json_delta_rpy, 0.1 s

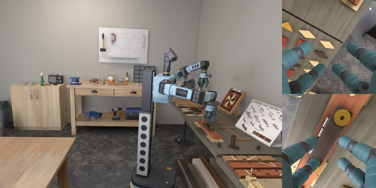R 454 -70 110, 0 0 -100, 70 72 0, 28, tips 18 -22 131, 19 22 131, -19 21 131, -19 -22 131. L 394 251 347, 0 -1 -100, -69 -73 0, 48, tips 19 32 131, 19 -32 131, -19 -13 131, -19 12 131. Base. Camera 236 -1767 660, -22 95 -21, 97 23 4

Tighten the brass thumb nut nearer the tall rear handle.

{"right": {"position": {"x": -3.4, "y": 9.8, "z": 0.0}, "rotation": {"roll": 0.1, "pitch": 0.0, "yaw": 1.3}}}
